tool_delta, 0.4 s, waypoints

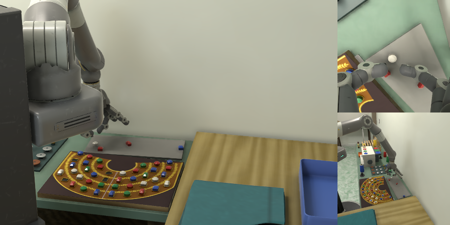R -250 837 1857, 4 100 3, 68 -5 73, 20, tips 0 -23 158, 30 122 160, 0 20 160, -30 125 157. Base. Camera 892, 1 37 93, 100 -2 0

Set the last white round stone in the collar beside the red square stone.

R500498536500500500500t500500500i500504496m500500499r500500500 B500500500
